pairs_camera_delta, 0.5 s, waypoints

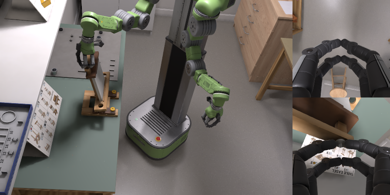R -321 -163 1655, -22 77 60, 52 62 -59, 12, tips 19 -15 131, 18 13 131, -18 6 130, -18 -7 130. L 356 145 1815, -10 65 76, 96 -15 25, 0, tips 19 5 146, 18 -8 146, -18 -7 146, -18 6 146. Base. Camera 1579, 10 -65 -76

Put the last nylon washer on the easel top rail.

R: position x=+0 y=+3 z=+3 grip=-12 thumb thumb_x=+0 thumb_y=+2 thumb_z=-1 index index_x=+0 index_y=-2 index_z=-1 middle middle_x=+0 middle_y=-1 middle_z=-1 ring ring_x=+0 ring_y=+1 ring_z=-1 | L: position x=+0 y=+0 z=+0 thumb thumb_x=+0 thumb_y=-3 thumb_z=-1 index index_x=+0 index_y=+4 index_z=-2 middle middle_x=+0 middle_y=+3 middle_z=-2 ring ring_x=+0 ring_y=-3 ring_z=-2 | base forward=+0 left=+0 turn_left=+0.0
